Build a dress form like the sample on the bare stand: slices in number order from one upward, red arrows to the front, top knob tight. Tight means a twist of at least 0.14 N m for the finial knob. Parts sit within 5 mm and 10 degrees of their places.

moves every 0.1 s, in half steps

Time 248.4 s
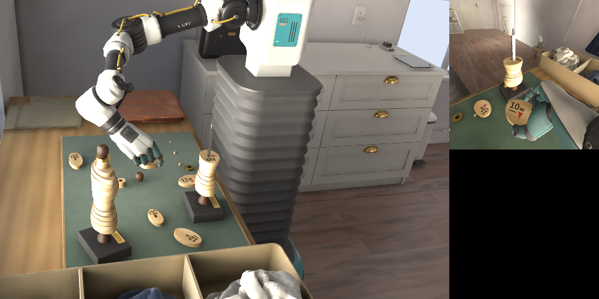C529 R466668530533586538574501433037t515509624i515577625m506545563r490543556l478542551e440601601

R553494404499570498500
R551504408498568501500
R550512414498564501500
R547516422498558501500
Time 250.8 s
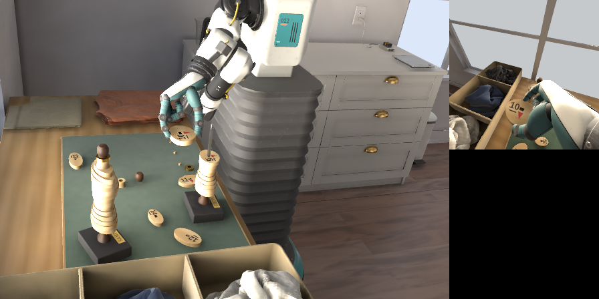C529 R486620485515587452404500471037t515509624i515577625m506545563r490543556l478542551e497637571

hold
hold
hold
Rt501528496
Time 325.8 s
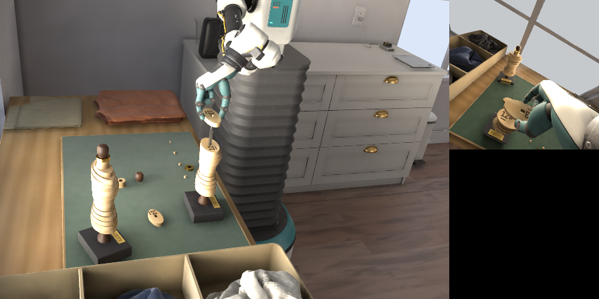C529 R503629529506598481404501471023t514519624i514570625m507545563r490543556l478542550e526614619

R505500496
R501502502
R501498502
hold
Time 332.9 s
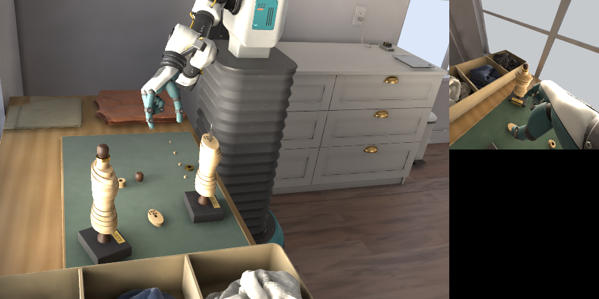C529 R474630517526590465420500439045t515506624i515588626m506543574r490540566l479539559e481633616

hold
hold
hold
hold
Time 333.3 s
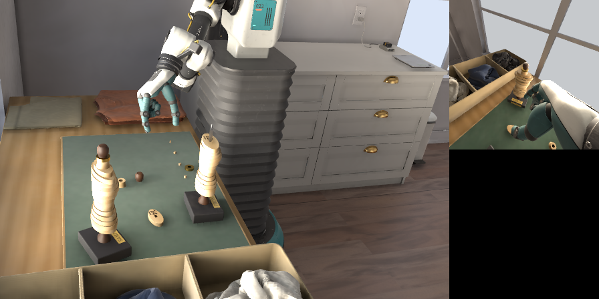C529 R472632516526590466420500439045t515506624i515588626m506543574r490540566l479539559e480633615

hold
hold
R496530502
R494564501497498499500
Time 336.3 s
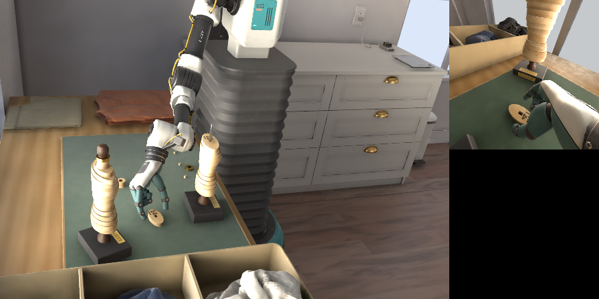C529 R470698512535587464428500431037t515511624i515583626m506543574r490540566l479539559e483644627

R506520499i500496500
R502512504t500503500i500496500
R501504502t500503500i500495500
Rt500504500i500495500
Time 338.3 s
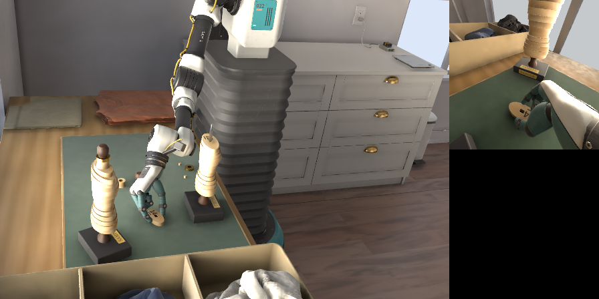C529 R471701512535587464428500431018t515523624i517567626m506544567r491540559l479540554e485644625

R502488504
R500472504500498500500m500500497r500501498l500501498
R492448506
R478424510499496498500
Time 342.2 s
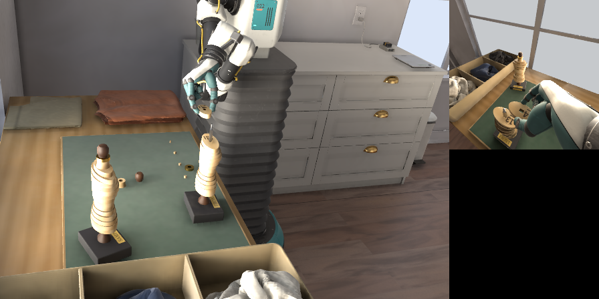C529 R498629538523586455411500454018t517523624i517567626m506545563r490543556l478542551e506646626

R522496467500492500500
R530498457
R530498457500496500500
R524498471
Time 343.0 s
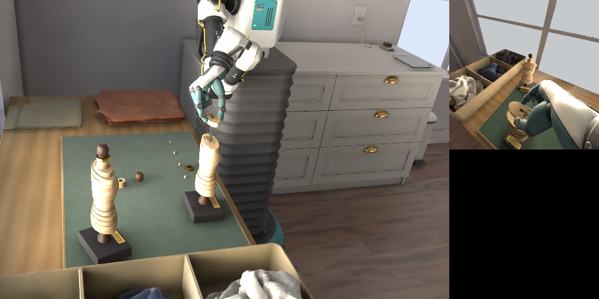C529 R503630528525587457413500451018t517523624i517567626m506545563r490543556l478542551e510642622

hold
R502498504
R502500504
R502502504
R501502502
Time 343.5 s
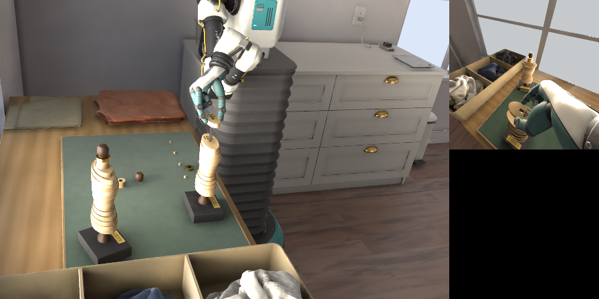C529 R504630528525587457413500451018t517523624i517567626m506545563r490543556l478542551e510642622

R501502502
R501502502
R502502504
R502502504
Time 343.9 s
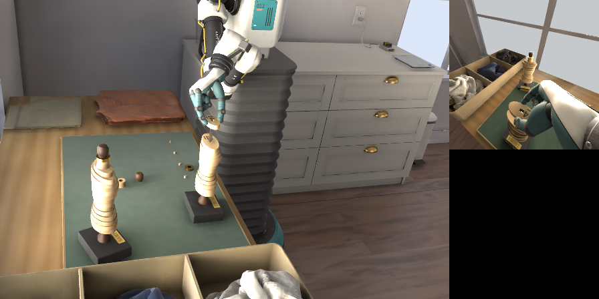C529 R503632528525587457413500451018t517523624i517567626m506545563r490543556l478542551e510643623

R502504504
R502506504
R502508504
hold
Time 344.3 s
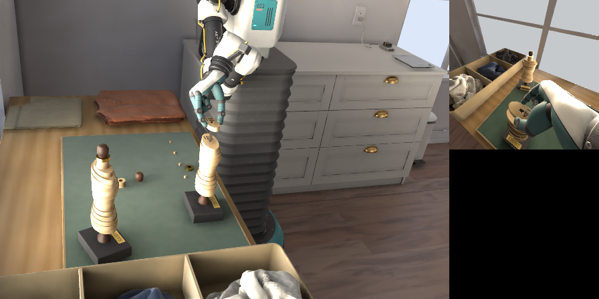C529 R503633528525587456413500451018t517523624i517567626m506545563r490543556l478542551e510643624

hold
hold
hold
Rt501526492
hold
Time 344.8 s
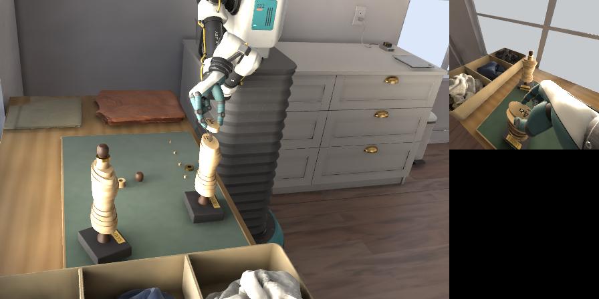C529 R504634528525587457413500451018t517523624i517567626m506545563r490543556l478542551e510644624

hold
R501498502500502500500
R503502501500504500500
R503508501
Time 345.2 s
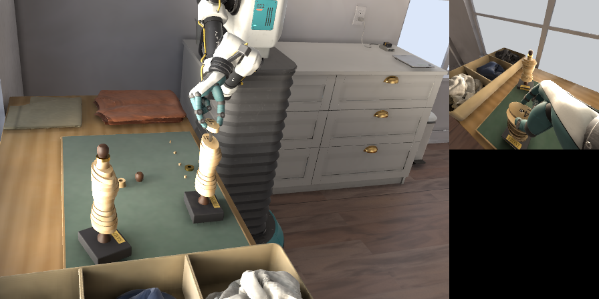C529 R503634528525587456413500451018t515523624i517567626m506545563r490543556l478542551e510643624

R504512503
R502524504t504526492
R502532504
R502536504
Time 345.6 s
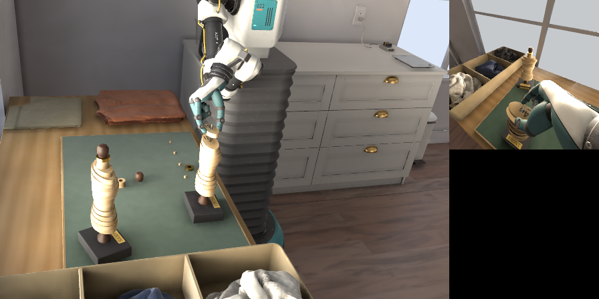C529 R504639528524587456412500452018t515523624i517567626m506545563r490543556l478542551e510645626

R502528504
R502516504
R502508504
hold
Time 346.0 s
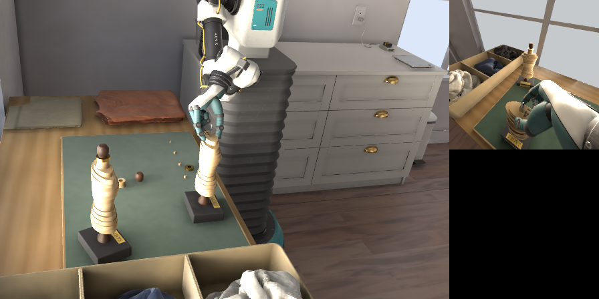C529 R504643528524587456412500452018t516523624i517567626m506545563r490543556l478542551e509647628

hold
hold
Rt502513497i501486496
Rt500499500i500499500
Rt500498500i500502500
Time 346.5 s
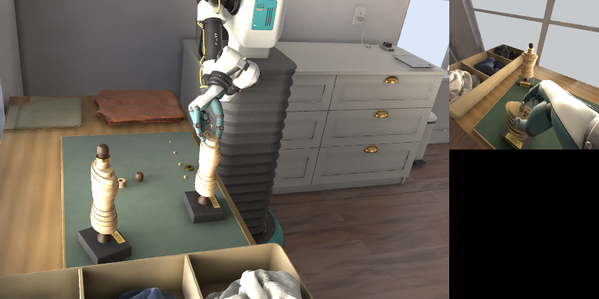C529 R504644528524587456412500452019t516523624i517568626m506545563r490543556l478542551e509647628

Rt500496500i501504500
Rt500491500i500511500m500499503r500499502l500499501
R498494505t499486500i499517499m500499506r500498505l501497503
R484482523504492503500t499491500i498512499m500500507r500499504l501498505
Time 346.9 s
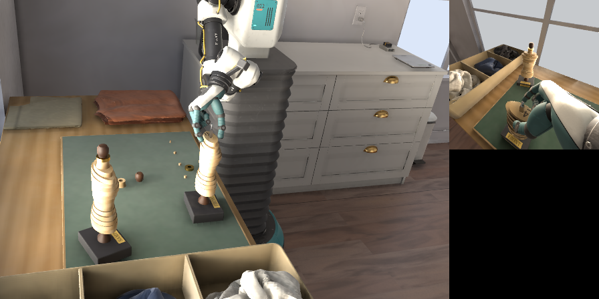C529 R504644528524587456412500452033t516514624i517579626m506544565r490542558l478540552e509647628

R465474543508480507500m500500506r500498506
R441496548514466511500i499500500m500500505r500499505
R425532538519454516500m500500504l500501503
R416562518519448517500l500500504
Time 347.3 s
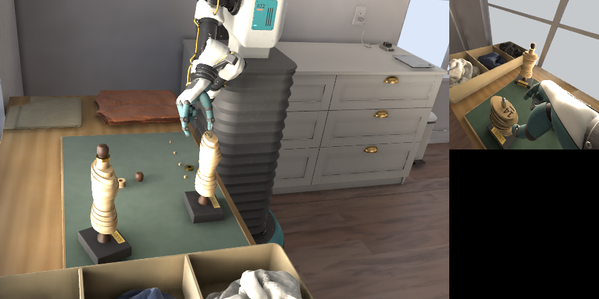C529 R494644537526592469423500436040t515509624i515584625m506544573r490541564l479539556e493649632

R415572503516444519500r500500502l500500502
R414576492514444520500m500500501l500500501
R415576490512444521500l500500501
R413576490509444520500
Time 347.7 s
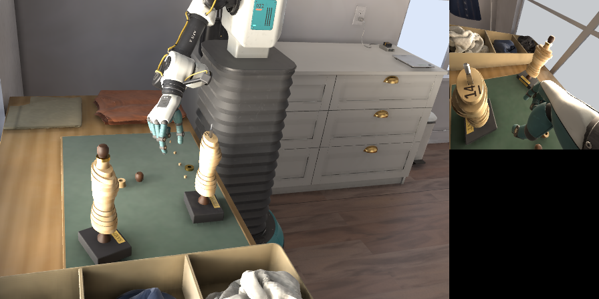C529 R476660537521597489453500412040t515509624i515584625m506544574r490540566l478539559e466645638

R411576494505446520500
R409574499502446519500
R411570509501448517500
R414564523501448515500
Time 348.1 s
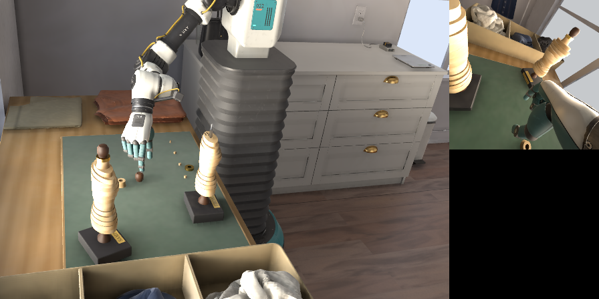C529 R461673537512599498484500401040t515509624i515584625m506544574r490541566l478539560e451638643

R416558538498450514500
R421550549497452512500
R432544552496456511500
R452538543497468508500
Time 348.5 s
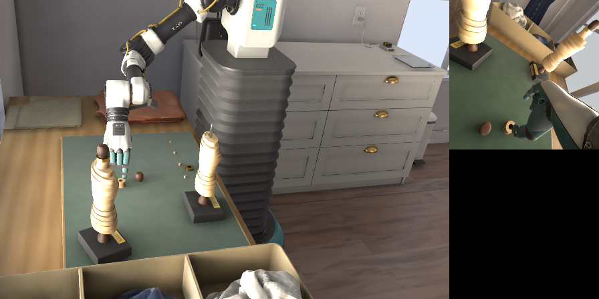C529 R443686547502600501521500402040t515509624i515584625m506544574r490541566l478539560e438628650

R469534528499482503500
R489520514500494500500
hold
R504498503
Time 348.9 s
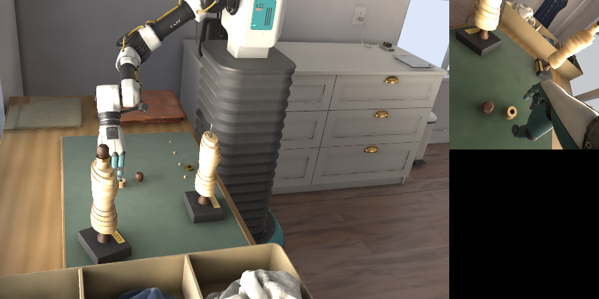C529 R438691550500600500528500404040t515509624i515584625m506544574r490541566l478539560e436627652

hold
hold
R508508503t500505500i500495500
R513520505
R514530507i500495500
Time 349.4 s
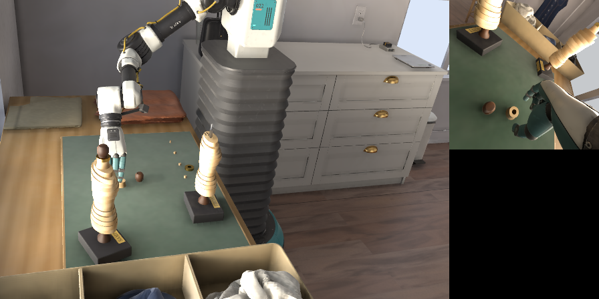C529 R440693551501600500528500404035t515512624i515581625m506544574r490541566l478539560e437628652

R511532504t500504500i500495500
R508530503i500495500
R505524502t500504500i500495500
R503514501t500504500i500495500
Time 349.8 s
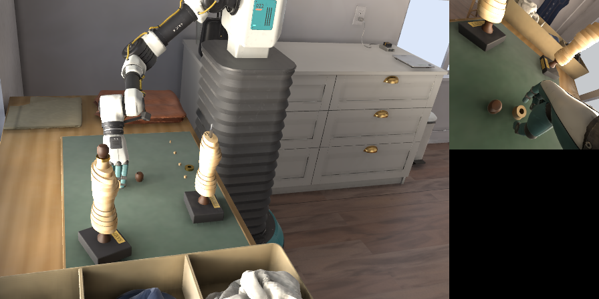C529 R441699551501600500528500404029t515516624i515576625m506544574r490541566l478539560e441633652

Rt500504500i500495500
R501500502t500504500i500495500
Rt500504500i500495500
Rt500504500i500495500
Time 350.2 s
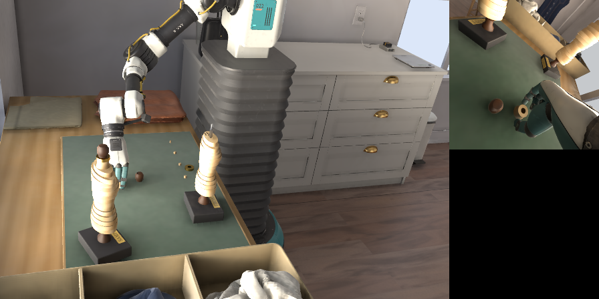C529 R441701551500600500528500404021t515521624i515570625m506544574r490541566l478539560e442634651

Rt500504500i500495500
Rt500504500i500495500
Rt500504500i500495500
Rt500504500i500495500
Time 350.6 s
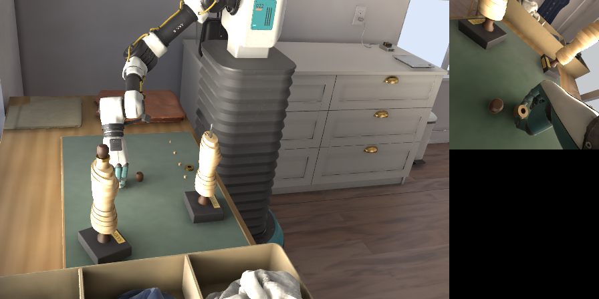C529 R441701551500600500528500404014t515525624i515565626m506544574r490541566l478539560e442634651

Rt500501500i500497500
Rt500504499i500496498m500500499l501500499
Rt500508498i501492497m500500497r500500497l501500498
Rt501512497i502489496l501500497
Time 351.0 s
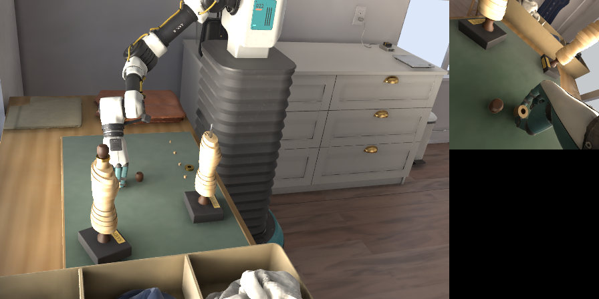C529 R441701551500600500528500404012t515526624i515562625m506544573r490541565l479539558e442634651

Rm500500497r500500497
Rm500500497r500500497l501500497
Rm500500497r500500497
Rm500500497l500500498
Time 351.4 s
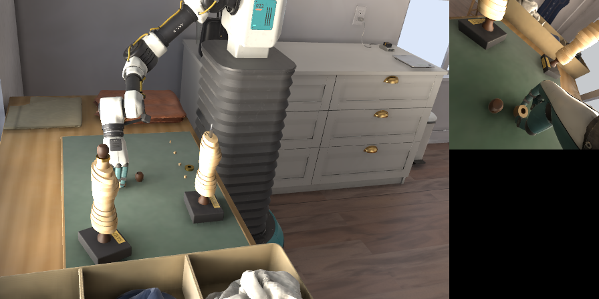C529 R441701551500600500528500404011t515527624i516562625m506544570r490540561l479539555e442634651

R503486501m500500497r500500497l500500498
R506470499
R517446494m500500497r500501497l500501498
R536426487
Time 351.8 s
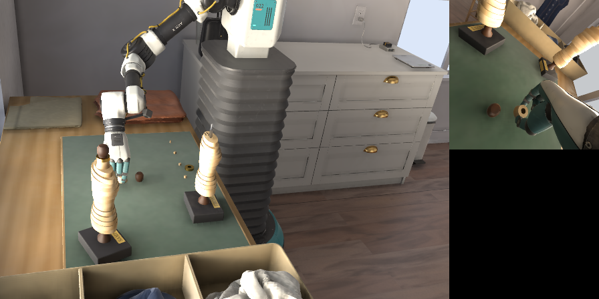C529 R443694550500600500528500404011t515527624i516562625m506544566r490541558l479540553e440632652

R559414479500498500500m500500497l500501498
R580412468r499501498
R592412461
R594408460
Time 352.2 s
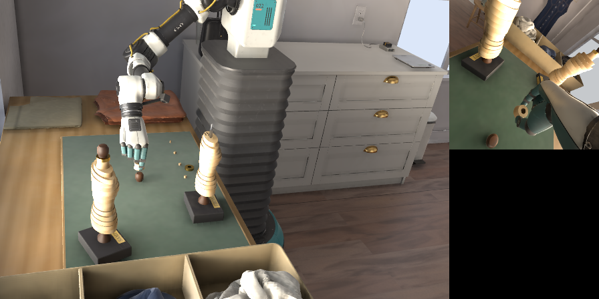C529 R458678543501600500529500404011t515527624i516562625m507544564r490542556l478541551e442632647

R585402464m500501499r500502499l500501499
R573392467
R564386472
R560382473
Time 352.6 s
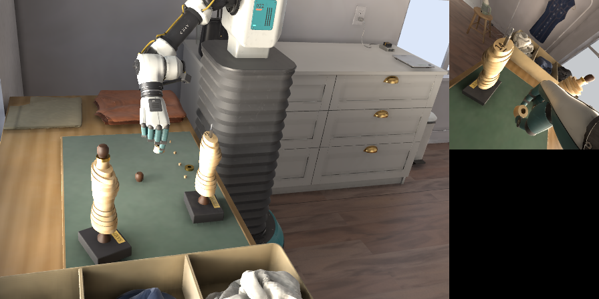C529 R471657536501600500529500404012t515527624i516562625m507545563r490543556l478542550e452635636

R563386474
R571390473
R582400472
R593410471
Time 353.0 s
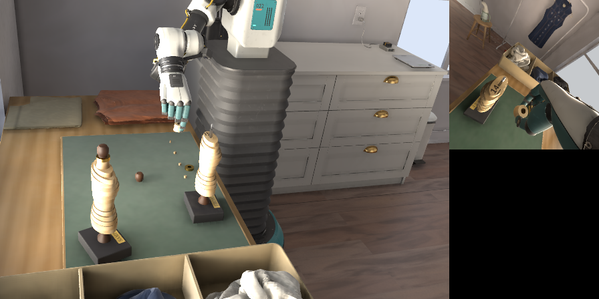C529 R483639531501600500529500404012t515527624i516562625m507545563r490543556l478542550e469633620

R585430475501500502500
R573448481
R546468489
R522484496
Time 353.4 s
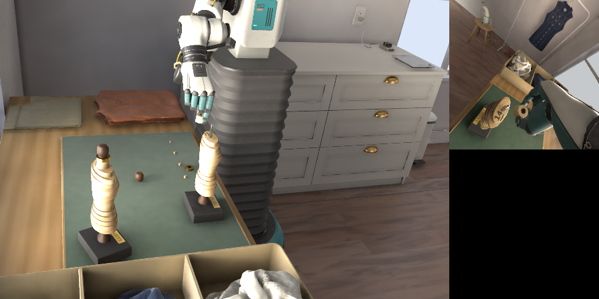C529 R497628525500600501529501404012t515527624i516562625m507545563r490543556l478542550e487629610

hold
Rt502511497i501490497
hold
hold
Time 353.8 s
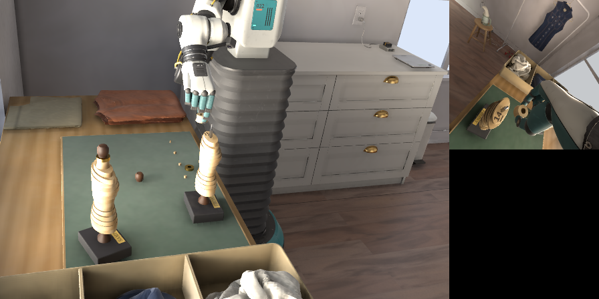C529 R497628525500600501529500404012t516527624i515562625m507545563r490543556l478542550e488629610

hold
hold
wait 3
R512496507
R526496512
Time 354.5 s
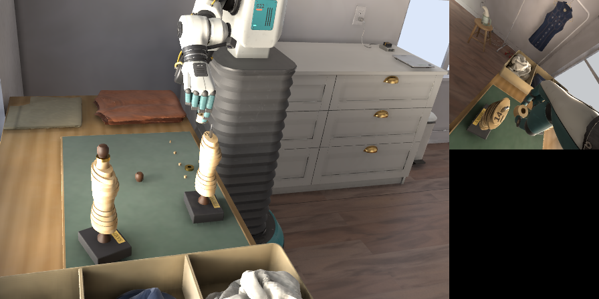C529 R497628525500600500529500404012t516527624i515562625m507545563r490543556l478542550e488629610

R536498516
R534498515
R524500513
R512500507
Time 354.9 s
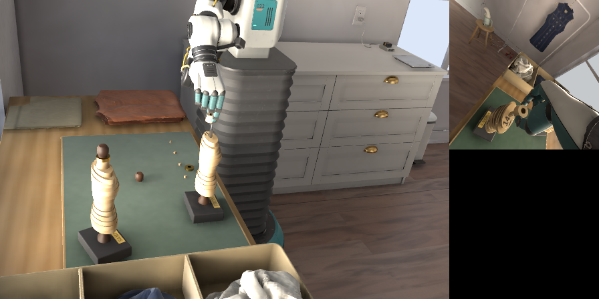C529 R504628527500600500529500404012t516527624i515562625m507545563r490543556l478542550e493631611

R504502505
hold
R502500504
hold
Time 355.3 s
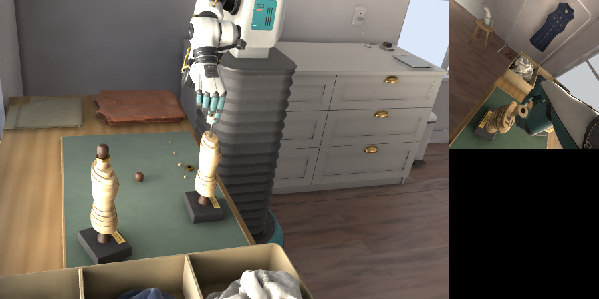C529 R504629528500600500529500404012t516527624i515562625m507545563r490543556l478542550e494631611

hold
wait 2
R501498502
R501500502
R501502502
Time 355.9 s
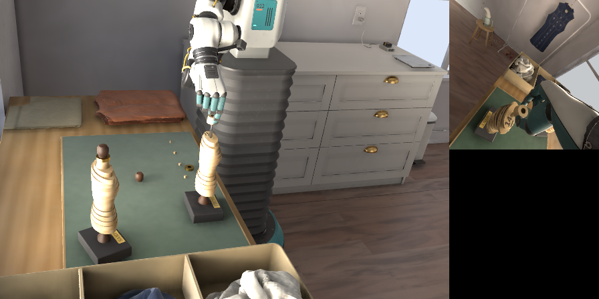C529 R505630528500600500529500404012t516527624i515562625m507545563r490543556l478542550e494631611

R501502502
R501502502
R502502504
R502502504t500511497
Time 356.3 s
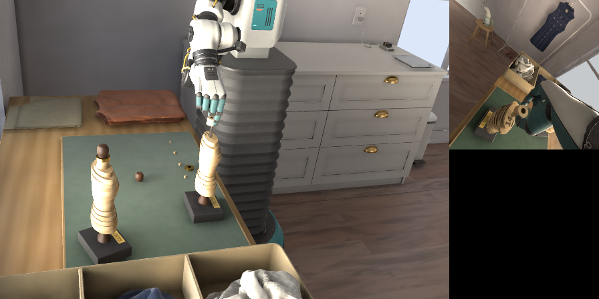C529 R504631527500600501529500404012t516527624i515562625m507545563r490543556l478542550e493632612

R504504503
R503506501
R502506504
R502502504
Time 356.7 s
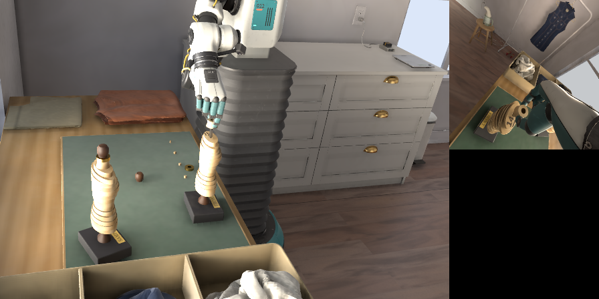C529 R505633527500600501529500404012t515527624i515562625m507545563r490543556l478542550e493633612

hold
hold
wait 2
R501500502
R499502503
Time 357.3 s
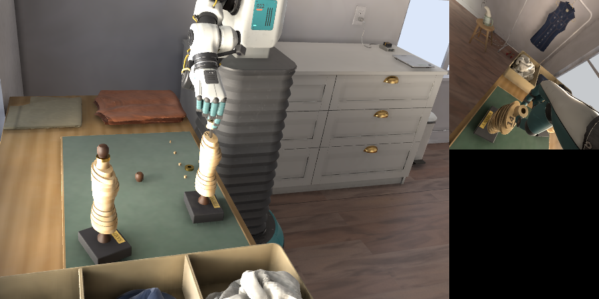C529 R505633527500600500529500404012t515527624i515562625m507545563r490543556l478542550e493633613

R499508503
R502510504
R502516504
R502520504
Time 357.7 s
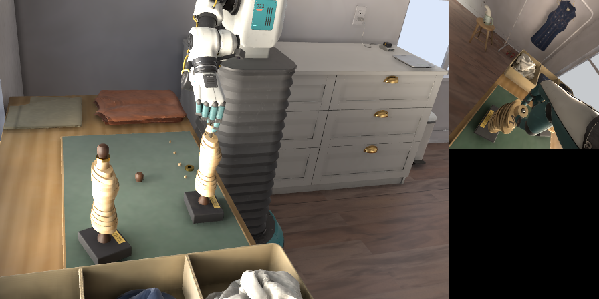C529 R504636528500600500529500404012t515527624i515562625m507545563r490543556l478542550e493634614

R501520502
R501516502
R501510502
R502504504
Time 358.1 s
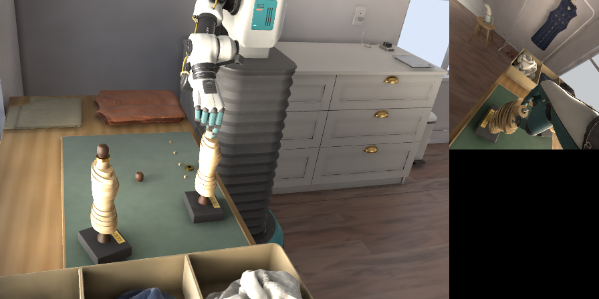C529 R504640527500600501529500404012t515527624i515562625m507545563r490543556l478542550e493636615

hold
hold
hold
Rt501509498i501492498
Rt501499501i500505502m500500502r500500501
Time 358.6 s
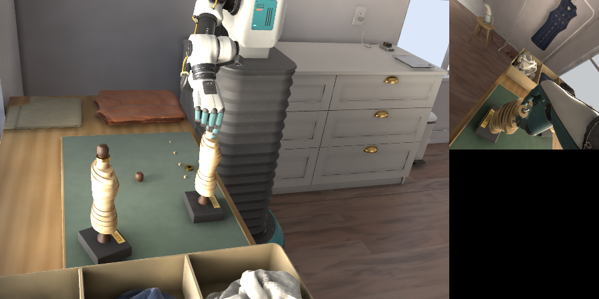C529 R504640528500600500529500404012t515527624i515562625m507545563r490543556l478542550e493636616

Rt500484503i499520503m500501504r500499502l500499501
Rt499470502i498536500m500499506r500498506l501499503
Rt500466499i499535497m500498508r500499506l500499505
Ri501524496m500499508r500499504l501499505
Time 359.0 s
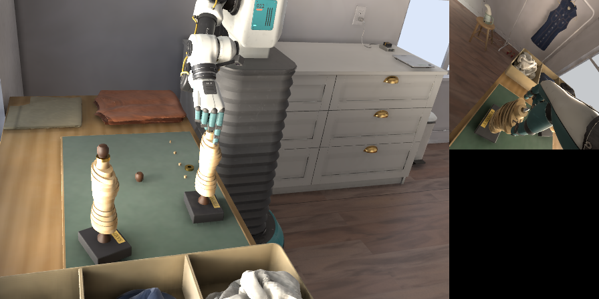C529 R504640528500600500529500404054t514501626i513595627m507544569r490542561l478541553e493636616

Rt501487497m500500505r500500502l500499503
Rr500500502
Rr500500502l500500502
R486488502t500512501i500488501r500499504l501499503
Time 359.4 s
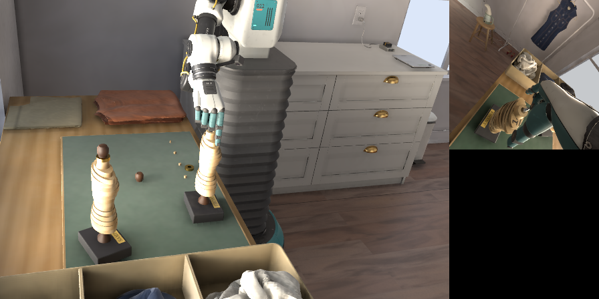C529 R504640528500600500529500404070t515488623i515604624m507544574r490541563l478540557e493636616

R456474501t500511501
R425472514500498500500t500513499i500488499r500499502
R404486541499496498500t500510495i500490490
R407514569t500512488i501488483
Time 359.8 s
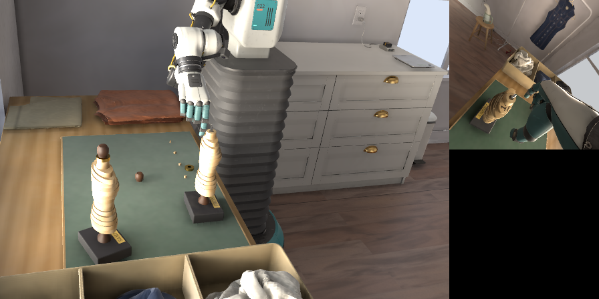C529 R492637531500600500530500405047t516504623i515588623m507544574r490540566l479539559e478635618

R422536586500496500500t500512484i501489484
R449558593t501510487i500497493
R472574591i500497497
R495588587t499500500i500499500
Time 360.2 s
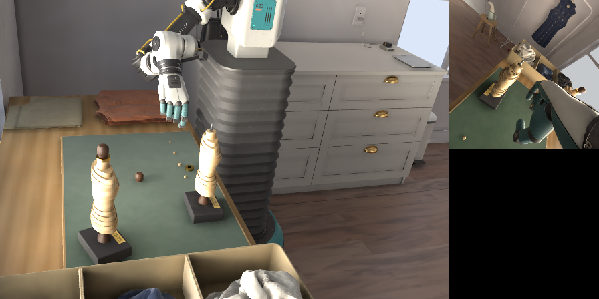C529 R481648548500600500532500405029t516517607i516578609m507544574r490540566l479539559e448633639

R511598579t500505499i501492497m500499498r500500498l500501499
R519602573t500501499i500499499m500500501r499500500l500501500
R525604570r499500500l500500501
R523600571r500500501l500500501
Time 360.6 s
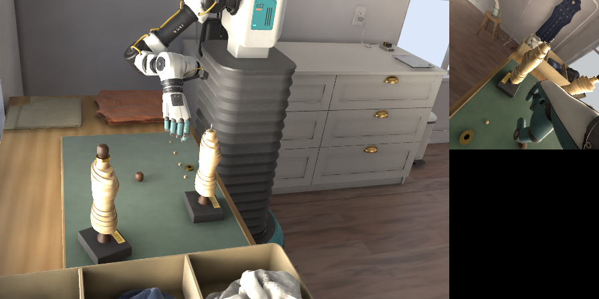C529 R483665561500600500532500405024t516519607i517574607m507544573r490540566l479539559e442636657

R522600574500502500500t500499500i500501501
R520598575500504500500
R518594575500506500500
R513584565
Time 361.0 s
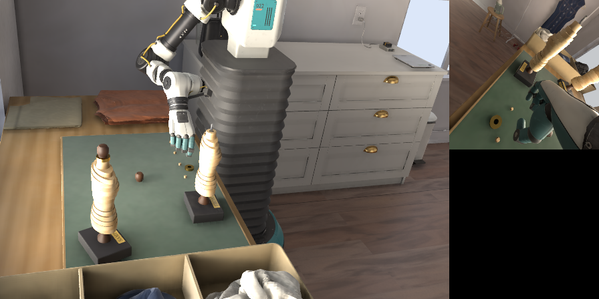C529 R488687577501600500530500404027t516518607i516576608m507544575r490540566l479539560e451647674

R509568547
R507544523
R505522511
hold
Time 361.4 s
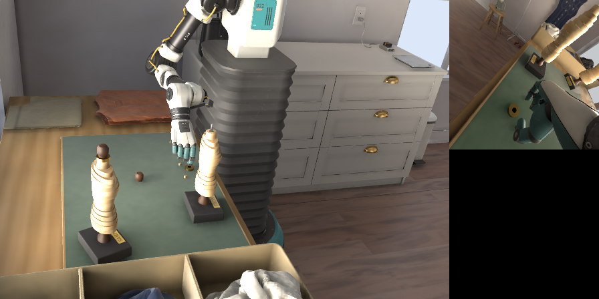C529 R489697583501600500529500404027t516518607i516576608m507544575r490540566l479539560e457651683

hold
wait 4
R503498496
R502498495
hold
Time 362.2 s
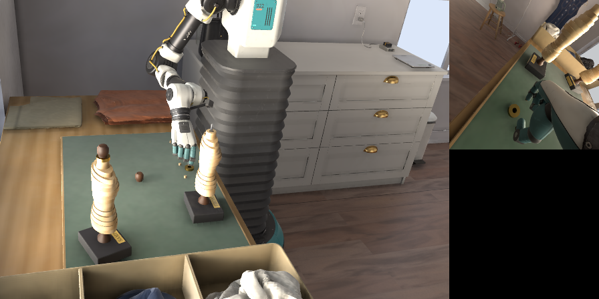C529 R490697583501600500529500404027t516518607i516576608m507544575r490540566l479539560e458651682

hold
hold
R507508501
R512520503
R513530505
